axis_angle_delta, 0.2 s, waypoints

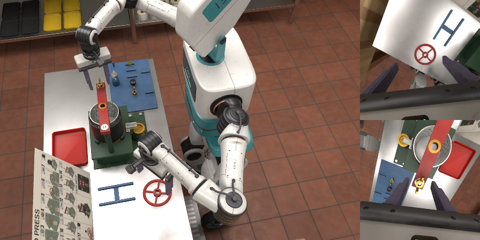R 486 -141 276, 0 0 -100, 98 22 0, 63. L 340 300 205, 0 0 -100, 62 -79 0, 128. Base. Camera 387 879 1409, -13 -56 -82, -98 22 1

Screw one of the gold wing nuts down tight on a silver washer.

right position: 0.0 0.1 0.0; rotation: 0.00 0.00 1.00 26.0
left position: 0.0 0.0 0.0; rotation: 0.34 -0.23 0.91 0.9
